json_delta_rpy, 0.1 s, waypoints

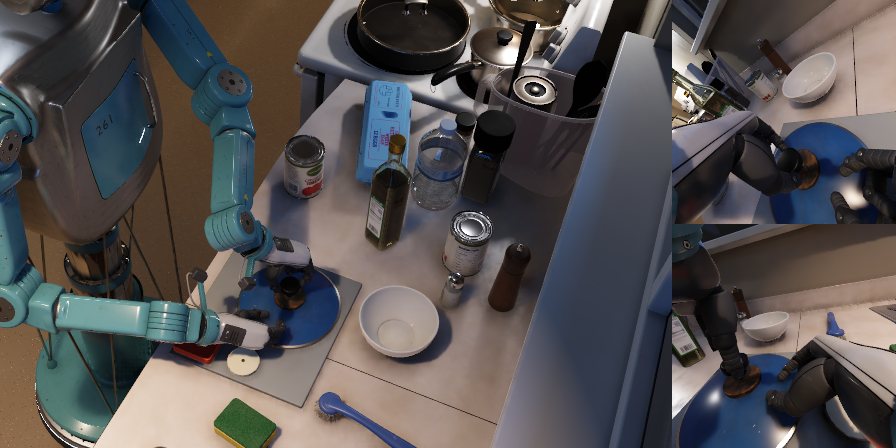R 479 -145 38, 18 76 -63, 97 -22 0, 9, tips 18 30 124, 16 63 124, 7 44 72. L 491 -82 79, 0 0 -100, -75 -67 0, 20, tips 13 -24 124, 16 -73 126, 6 -44 69. Camera 814 -1000 1448, -16 61 -77, 94 33 6

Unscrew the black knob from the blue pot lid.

{"right": {"position": {"x": -1.5, "y": 1.1, "z": -5.8}, "grip": 0.13, "thumb": {"thumb_x": -2.9, "thumb_y": -3.3, "thumb_z": 0.1}, "index": {"index_x": -0.8, "index_y": 3.4, "index_z": 1.6}, "middle": {"middle_x": 0.0, "middle_y": 0.0, "middle_z": -0.2}}, "left": {"position": {"x": -0.1, "y": -0.1, "z": 0.0}, "rotation": {"roll": -0.1, "pitch": 0.1, "yaw": 0.0}, "grip": 0.26, "thumb": {"thumb_x": -0.1, "thumb_y": 4.6, "thumb_z": -0.2}, "index": {"index_x": -1.0, "index_y": -2.0, "index_z": 0.0}, "middle": {"middle_x": 0.0, "middle_y": 0.0, "middle_z": -0.8}}}
